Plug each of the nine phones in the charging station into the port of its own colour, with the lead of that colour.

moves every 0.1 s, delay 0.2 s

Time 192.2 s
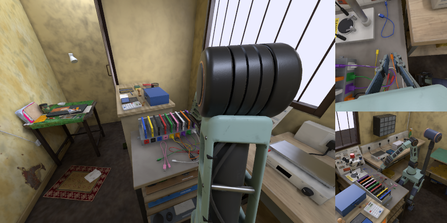C529 R569621374548584526547500412017e522510288

hold
hold
hold
R501503501498501503500
R502507502496501508500
R503513503493501514500
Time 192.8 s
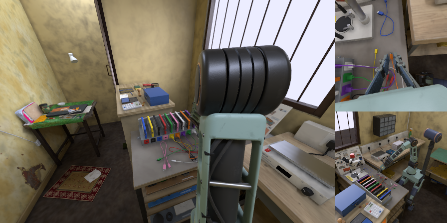C529 R569623374548584526547500412017e522510290

R502517503491502517500
R502518504492502516500
R501518504494501513500
R502515502497500507500
R502513501
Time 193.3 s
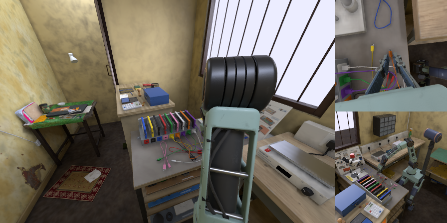C529 R570630376525596512544500410017e530514300

R502509501
R502506500
R501503500
R500501500500500500483
hold
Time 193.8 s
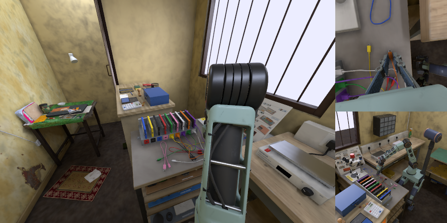C529 R571636377522597511544500410017e531516303

hold
hold
hold
hold
hold
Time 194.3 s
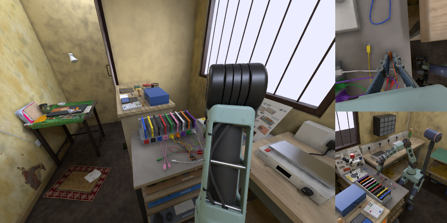C529 R571636377522597511544500410006e531516304

R500499498
R500496494
R499489489
R498483484
R496474482499496500500
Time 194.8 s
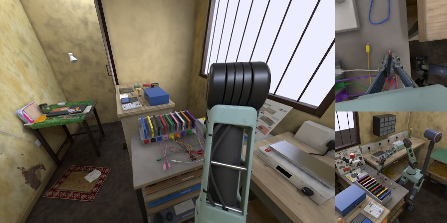C529 R571635375522597511544500410006e531515302

R493466482497491501500
R489459487495484502500
R485456495494476502500
R481458507494467503500
R478464518495460503500
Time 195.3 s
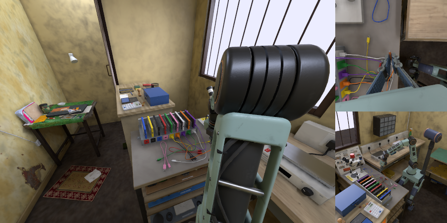C529 R566615367517598511564497424006e529509285

R476475529497457503500
R475487537500459503500
R475497545503461503500
R477504547505465502500
R479509546506469501500
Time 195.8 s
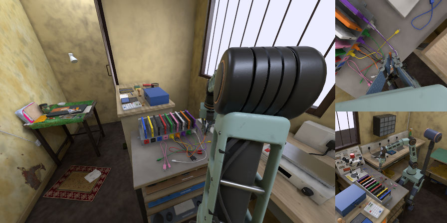C529 R553603383502599514599499488006e530511291

R482511542506475501500
R485514534505482501500
R489516526504488500500
R493515517503494500500
R496512510
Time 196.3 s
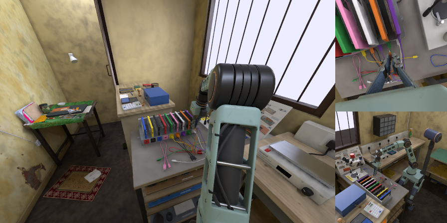C529 R544610403493598521595500530006e534517305

R498509504
R500506501
R500502500
hold
R500500500
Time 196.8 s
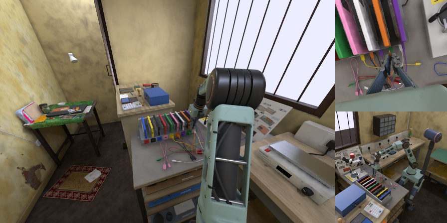C529 R543614406493597523595500531006e534519308

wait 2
R500500502
R499500504
R498500505
R498500505
R498500506
R498500506
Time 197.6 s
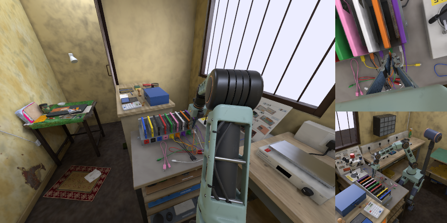C529 R542614407493597523595500531006e534520310

R498500505
R498500504
R499500504501499500500
R499500503
R499500502501500500500
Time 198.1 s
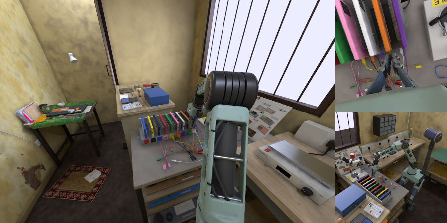C529 R542614410493597522595500531006e534521312

hold
hold
R498500505
R497500508
R496500510
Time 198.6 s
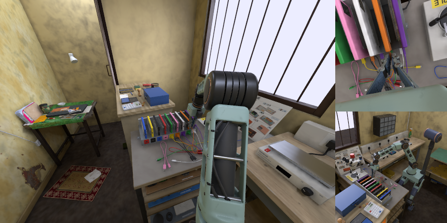C529 R542614410493597522595499532006e534521312

R496500510
hold
hold
hold
R497500507
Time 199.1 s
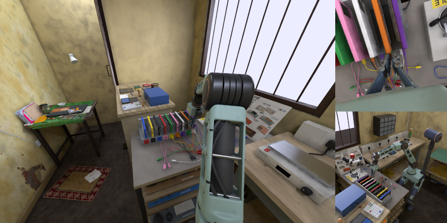C529 R541614411494598521595500531006e534522314

R498500505502500500510
R499500503
R501500497
R503496494
R502490494
R502480491
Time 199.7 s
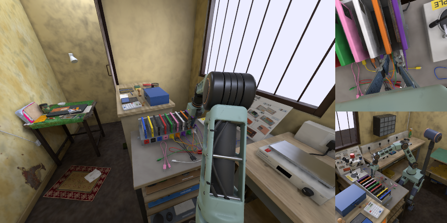C529 R542613410494597523595499531016e534521311

R503469488500499501500
R501465484500496501500
R496468479499491502500
R487482469499482504500
R479498460499473506500
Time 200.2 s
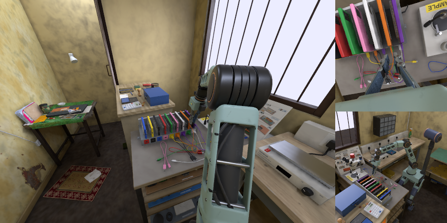C529 R542598402490597522593501538016e533516302

R472510453500467508500
R468516448502464510500
R468518447505464511500
R469519448508466511500
R470522450509469511500
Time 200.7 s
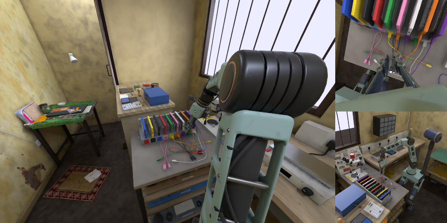C529 R529602380468594514560509579016e534511291

R474525457509474510500
R482532469507482508500
R489535481505489505500
R495530491
R498520497
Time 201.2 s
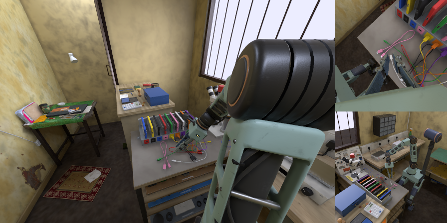C529 R515617358447584508516500599016e533509283

R500509500
R500503500
hold
hold
hold
R501506500
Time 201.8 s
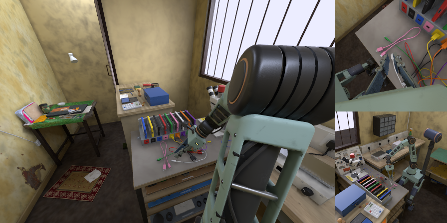C529 R514623357446584508515500599016e535510285

R502512500500501500500
R501519499500502500500
R500522499
R497521500500501500500
R495518501
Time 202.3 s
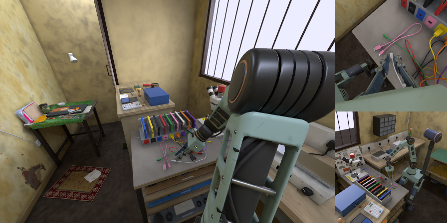C529 R515630357446584509516500599016e537511289

R495511501
R496507500
R498503500
hold
R498503500500500500492
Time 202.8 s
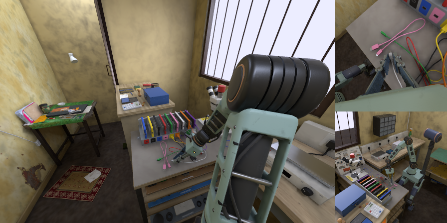C529 R513636357447584509517500599016e539512293

R498503500500500500492
R498503500500500500492
R499502501500500500488
hold
hold
hold
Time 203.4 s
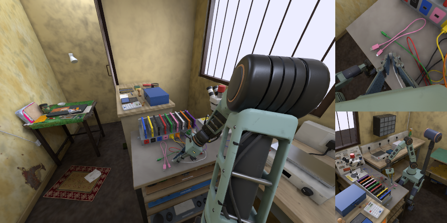C529 R513636357446584509517500599011e539513293

hold
R499496501
R500489500
R501478499498501499500
R504470499493501497500
R507467499483501491500
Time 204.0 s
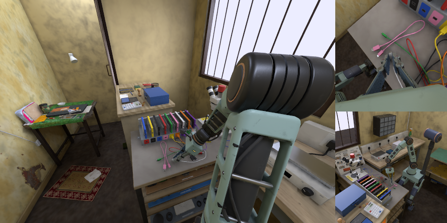C529 R513631357447584509518501598011e536511290

R511468499473502485500
R513471501467504476500
R514474505465506468500
R512482509470506461500
R510490512477505456500
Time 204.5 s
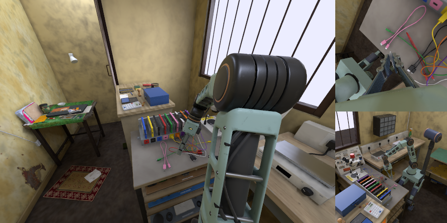C529 R519614357478592468531538587011e532514300

R507497514487503452500
R506501515496500450500
R506503515506497450500
R506504516514493453500
R505504517522489457500
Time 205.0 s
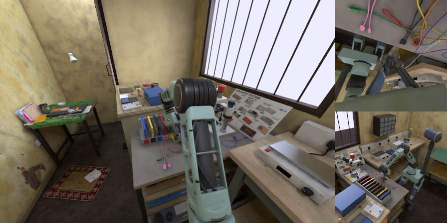C529 R523611364543575449561517577011e517526319

R505505518528486462500e462506493
R506505518533482468500e468501487
R506505520536478474500e472498484
R506505521539475483500
R507507523540472490500
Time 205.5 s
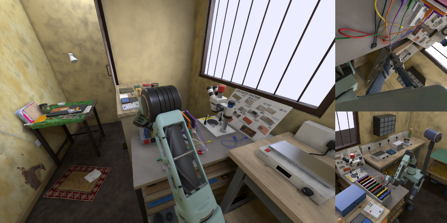C529 R527613374594534501522435572011e493531317

R507507526539469497500
R506507530536467503500
R504506531531469508500e498505504
R501506531524474509500
R498506528515482507500
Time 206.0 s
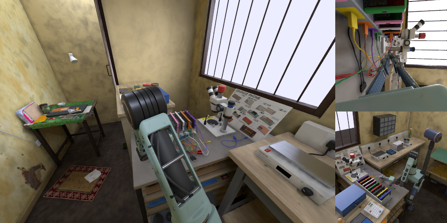C529 R530615390576505565494401514011e486531313

R496505522507490504500
R497502514
R498501509
hold
hold
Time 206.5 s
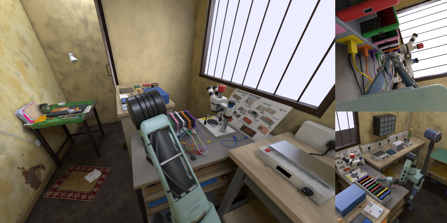C529 R528617400563499578500400499011e486535318

hold
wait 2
R499500502
R498500504
R498500505501500499500
R498500505
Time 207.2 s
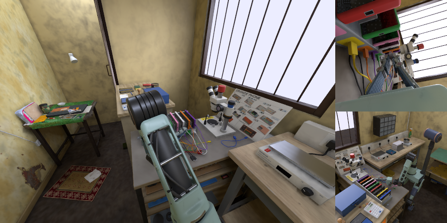C529 R528617401563499578500400499011e486535318

R498500505
R498500504
R499500504
R499500504
hold
